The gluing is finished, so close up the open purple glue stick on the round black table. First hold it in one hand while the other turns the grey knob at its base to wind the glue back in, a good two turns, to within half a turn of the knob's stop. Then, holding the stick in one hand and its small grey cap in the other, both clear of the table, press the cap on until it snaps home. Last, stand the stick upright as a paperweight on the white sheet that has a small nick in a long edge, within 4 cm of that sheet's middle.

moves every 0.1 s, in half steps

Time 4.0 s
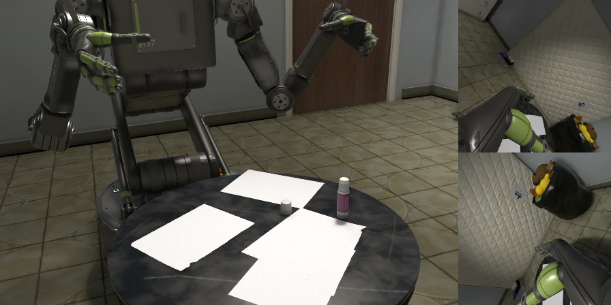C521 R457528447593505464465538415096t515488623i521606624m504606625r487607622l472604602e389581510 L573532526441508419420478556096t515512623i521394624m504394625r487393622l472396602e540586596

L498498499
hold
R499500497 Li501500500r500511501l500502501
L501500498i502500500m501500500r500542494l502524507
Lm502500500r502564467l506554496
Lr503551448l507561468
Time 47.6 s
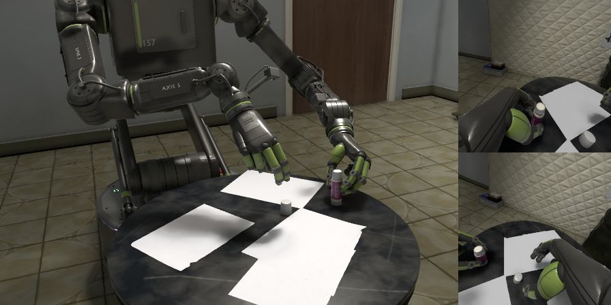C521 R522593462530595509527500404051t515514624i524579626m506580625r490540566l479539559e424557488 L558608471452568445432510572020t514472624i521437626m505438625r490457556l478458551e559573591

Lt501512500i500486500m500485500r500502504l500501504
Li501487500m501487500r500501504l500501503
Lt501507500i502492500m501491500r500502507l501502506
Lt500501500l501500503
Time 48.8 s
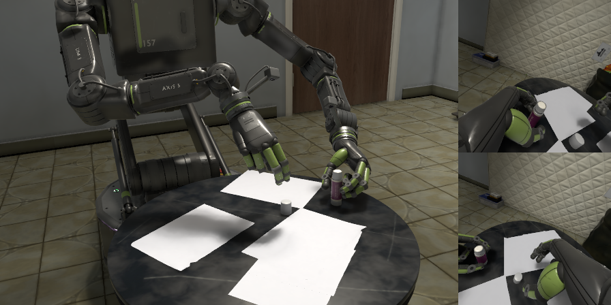C521 R522593462530595509527500404051t515514624i524579626m506580625r490540566l479539559e424557488 L557609470438552441432503574036t515478624i524427625m506427625r490460566l479461560e570561588

L509502503498498512500e479526508
L497500503497502509500e468538513
hold
hold
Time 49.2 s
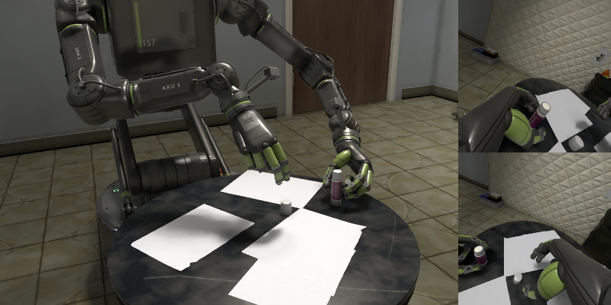C521 R522593462530595509527500404051t515514624i524579626m506580625r490540566l479539559e424557488 L559609471436547440432500573039t515480624i524426625m506427625r490460566l479461560e567565589

Lt500494500i500506500m500505500
Lt500488500i500512500m500511500
Lt500488500i500512500m500511500
Lt500489500i500511500m500511500
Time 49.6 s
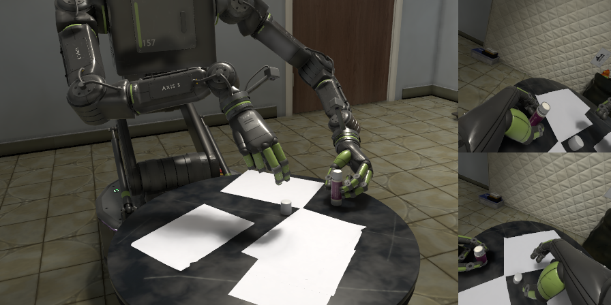C521 R522593462530595509527500404051t515514624i524579626m506580625r490540566l479539559e424557488 L558609471436547440432500573020t515471624i524436626m506435625r490460566l479461560e567565589

Lt500502500i500506500m500499500
Lt501489496i499505498m500505497r500500498l500499499
Lt503474489i497510495m499511494r500500497l501500497
Lt504463483i497515493m499516492
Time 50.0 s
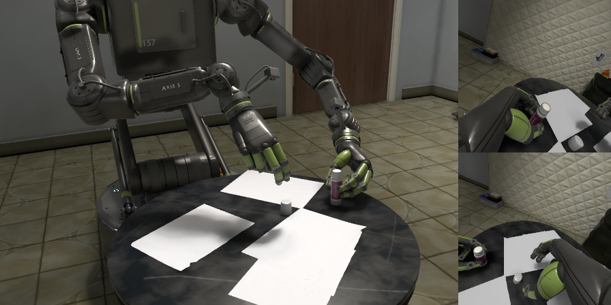C521 R522593462530595509527500404051t515514624i524579626m506580625r490540566l479539559e424557488 L558609471436547440432500573017t515470624i524439625m506437625r490460565l479461559e567565589

Lt504466485r500500497l501500497
Li497518493m499517493r500500497l501500497
Lr500500497
Lr500500497l500500498
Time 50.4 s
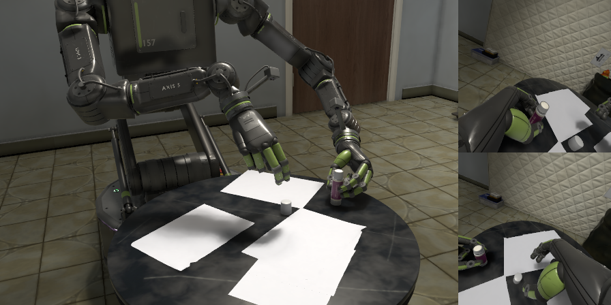C521 R522593462530595509527500404051t515514624i524579626m506580625r490540566l479539559e424557488 L558609471436547440432500573015t516468624i523439625m506437625r490460562l479461556e567565589

hold
Lt503467485r500499497l500500498
hold
L497498501
L496498501r499499498l500499499
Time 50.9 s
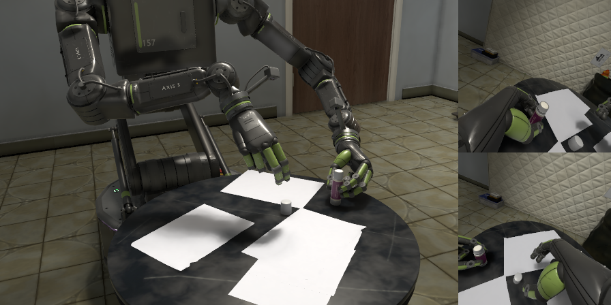C521 R522593462530595509527500404051t515514624i524579626m506580625r490540566l479539559e424557488 L558609471436547440432500573015t515469624i522439625m505438625r491459558l479461553e567565589

hold
L497498501
Lt502467485r500499499l500499499
hold
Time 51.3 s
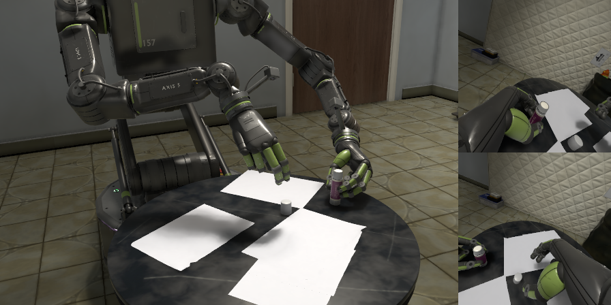C521 R522593462530595509527500404051t515514624i524579626m506580625r490540566l479539559e424557488 L558609471436547440432500573015t515469624i522439625m505438625r490458556l478459551e567565589

R501510503 L498490499
R505530504e506506506 L498474499
R509542505e510510509 L497458497e548436488
R509542505 L496454499e557412479
